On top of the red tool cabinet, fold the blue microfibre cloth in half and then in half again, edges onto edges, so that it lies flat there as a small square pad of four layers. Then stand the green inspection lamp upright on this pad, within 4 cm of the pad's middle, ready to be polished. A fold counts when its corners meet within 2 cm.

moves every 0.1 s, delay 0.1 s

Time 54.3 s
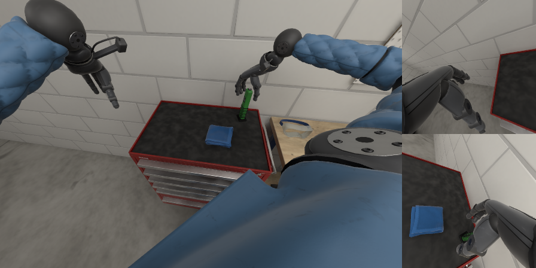C548 R550582381511599493442512580067t517505623i527589625m506588625r484588621e615535312 L425562344500600500560500420096t517513622i529394623m506393625r482393621e404542259

R514495530504518503500
R515498532504517503500
R515499531504517503500
R515498529504517503500
R513498526503515502500
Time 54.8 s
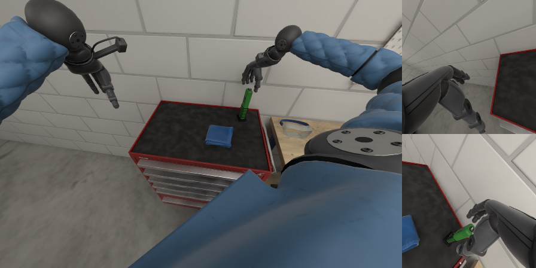C548 R557580399503600497471504596067t517505623i527589625m506588625r484588621e612538315 L425562344500600500560500420096t517513622i529394623m506393625r482393621e404542259

R509499519503511502500
R506498512502507501500
R503498505501504500500
hold
hold
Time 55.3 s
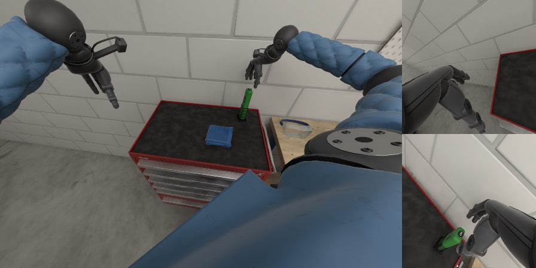C548 R561580407500600500487500599067t517505623i527589625m506588625r484588621e609540319 L425562344500600500560500420096t517513622i529394623m506393625r482393621e404542259

hold
R501509500500499500500
R501520501500498500500t500504500i500497500m500497500r500497500
R501525501m500499500r500496500
R501525501501499500500t501513500i499493500m500496500
R501523500501499500500t500503500i500498500m500499500
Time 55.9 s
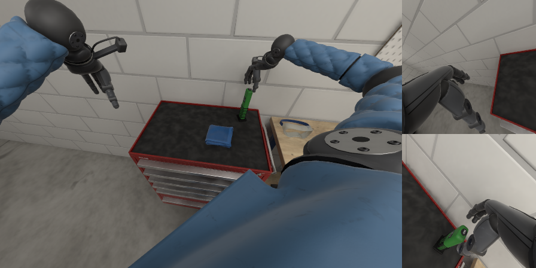C548 R561588408500600500485501599063t517508623i527587625m506587625r484586621e609541319 L425562344500600500560500420096t517513622i529394623m506393625r482393621e404542259

R500522499500499500500t500499500m500498500
R500518499i500501500
R500515498
R500508498
hold
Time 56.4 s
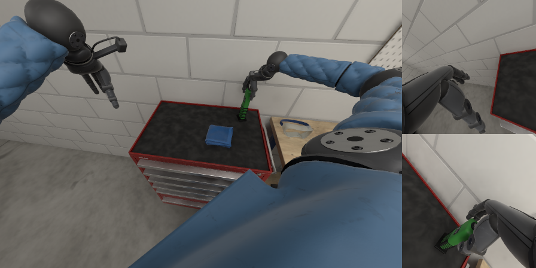C548 R562600409500600500484500599058t517510624i527584625m506585625r484585621e609542319 L425562344500600500560500420096t517513622i529394623m506393625r482393621e404542259

hold
Rt500503500i500497500m500497500r500497500
Rt500505500i499495500m500495500r500495500
Rt500505500i499495500m500495500
Rt500504500i500495500m500495500r500495500
Rt500504500i500495500m500495500r500495500
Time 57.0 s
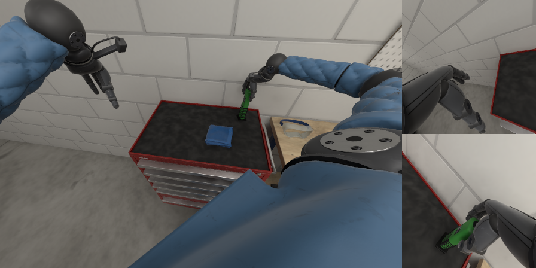C548 R562600409500600500484500599050t517513624i527580625m506580625r484581621e609543319 L425562344500600500560500420096t517513622i529394623m506393625r482393621e404542259

Rt500504500i500495500m500495500r500495500
Rt500499500i500495500m500495500r500495500
Ri500499500m500495500r500495500
Ri500501500m500495500r500495500
Ri500501500m500498500r500495500
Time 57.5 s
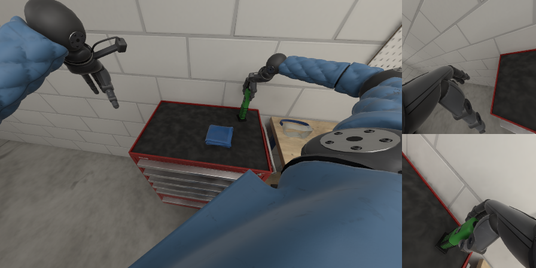C548 R562600409500600500484500599043t517514624i526574625m506573625r485573621e609543319 L425562344500600500560500420096t517513622i529394623m506393625r482393621e404542259

Rt501511499i500494499m500498499
Rt501521497i499488498m500496498
Rt502528494i499485497m500493497r500499500
Rm500492497
Rt503526494i499484497m500489497r500498500
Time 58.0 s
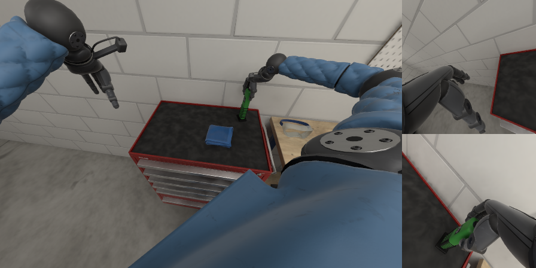C548 R562600409500600500484500599039t516517623i526573624m506572624r486568621e609543319 L425562344500600500560500420096t517513622i529394623m506393625r482393621e404542259

Rr500498500
hold
R499496498
R499486498
R498475497
R495467493
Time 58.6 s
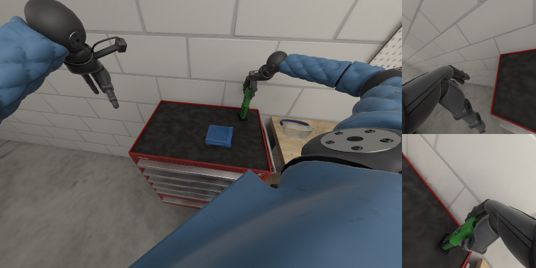C548 R561597408500600500484500599038t516517624i526573625m506572625r486566621e609542319 L425562344500600500560500420096t517513622i529394623m506393625r482393621e404542259

R491465488
R490471487
R491481489
R494490494
hold
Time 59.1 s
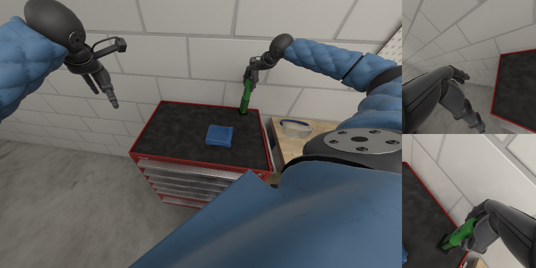C548 R557584404500600500484500599038t516517624i526573625m506572625r486566621e610540318 L425562344500600500560500420096t517513622i529394623m506393625r482393621e404542259

R499497498
Rt505526494m500490497
hold
hold
R491498489
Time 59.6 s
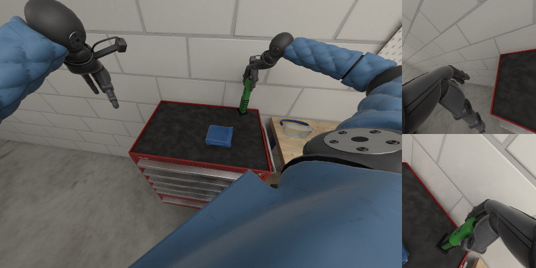C548 R557584404500600500484500599038t517517624i526573625m506572625r486566621e610540318 L425562344500600500560500420096t517513622i529394623m506393625r482393621e404542259

R481498479
R472497469
R466497463
R463497461
R463498461
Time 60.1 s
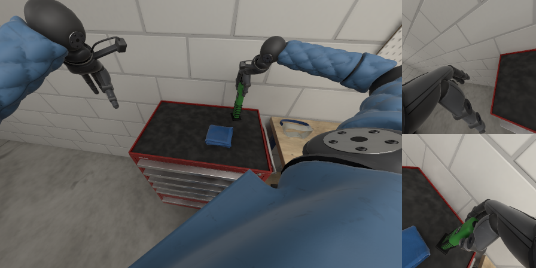C548 R544584390500600500484500599038t517517624i526573625m506572625r486566621e611539317 L425562344500600500560500420096t517513622i529394623m506393625r482393621e404542259

R463498461
R464499462
R470505467
R477513474e490508512
R487517485
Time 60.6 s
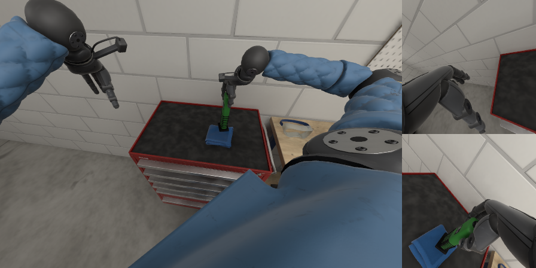C548 R526586371500600500484500599038t517517624i526573625m506572625r486566621e606544323 L425562344500600500560500420096t517513622i529394623m506393625r482393621e404542259

R495516494
R499517497t502526494i499484496
R499513498
R500507498
hold
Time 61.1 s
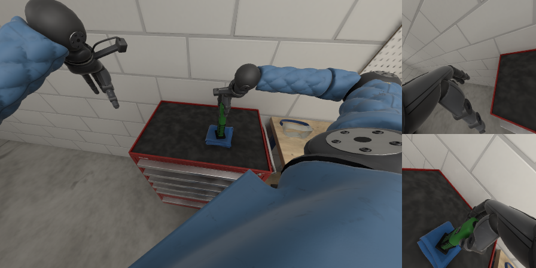C548 R524596369500600500484500599038t516517624i526573625m506572625r486566621e604546324 L425562344500600500560500420096t517513622i529394623m506393625r482393621e404542259

R500498498
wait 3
Rt503525494i499485496
R500499498t502512498i499493499m500496499
Rt500499500i500501500m500500501
Rm500501500r500501500
Rt500499500i500502500m500502500r500502500
Rt500499500i500502500m500502499r500503500
Rt500497500i500503500m500503500r500504500
Rt500492500i501508500m500509500r499514500
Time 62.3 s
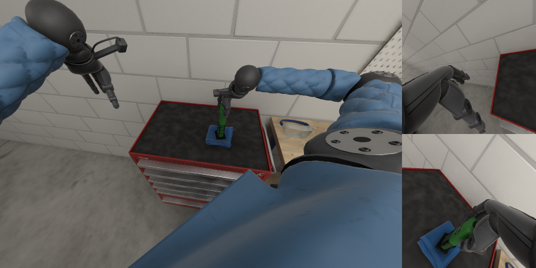C548 R524596369500600500484500599043t516515624i526575625m506574625r486568621e604546324 L425562344500600500560500420096t517513622i529394623m506393625r482393621e404542259

Ri501510500m500511500r499515500
Rt501495500r499512500
Rt501499500r499507500
Ri500501500r500503500
hold
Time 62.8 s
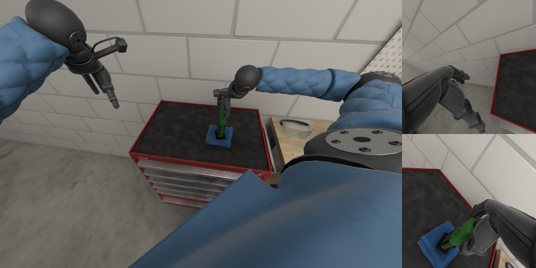C548 R524596369500600500484500599062t517507624i527585625m506585625r484584621e604546324 L425562344500600500560500420096t517513622i529394623m506393625r482393621e404542259

R499491498t500495500i501505500m500506500r499506500
R499481498t500494500i501506500
R499471498
R500464498
R508465500502500500500
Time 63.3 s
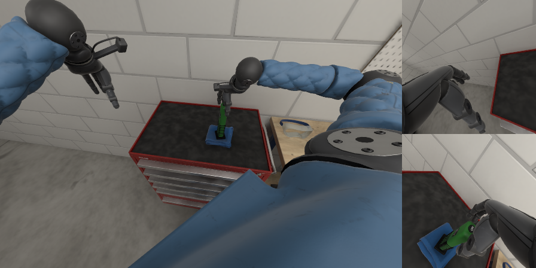C548 R524589369500600500484500599072t517503624i528591625m506591625r483591621e604545324 L425562344500600500560500420096t517513622i529394623m506393625r482393621e404542259

R519470503505500501500
R529479504507500501500
R533487504508500501500
R529494503507500501500
R521496503506500501500
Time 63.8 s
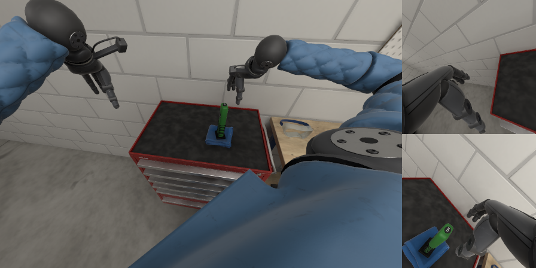C548 R535576372499600509484491598073t517502624i528591625m506591625r483591621e613537314 L425562344500600500560500420096t517513622i529394623m506393625r482393621e404542259

R512497502
hold
hold
hold
hold
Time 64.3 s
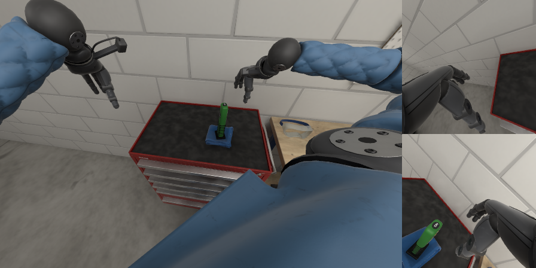C548 R541575373498599514484486598073t517502624i528591625m506591625r483591621e617533308 L425562345500600500560500420096t517513622i529394623m506393625r482393621e404542259

hold
hold
hold
hold
hold
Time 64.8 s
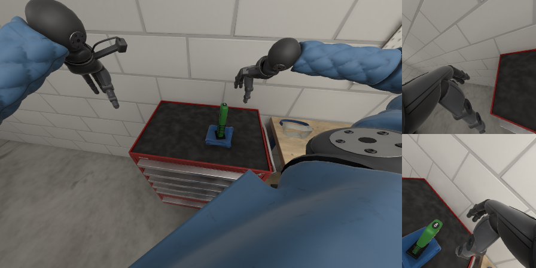C548 R541575373498599514484486598073t517502624i528591625m506591625r483591621e617533308 L425562344500600500560500420096t517513622i529394623m506393625r482393621e404542259

hold
hold
hold
hold
hold
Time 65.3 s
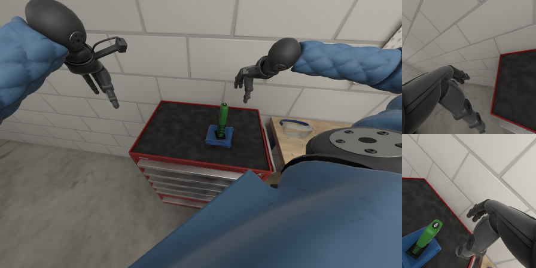C548 R541575373498599514484486598073t517502624i528591625m506591625r483591621e617533308 L425562344500600500560500420096t517513622i529394623m506393625r482393621e404542259

done
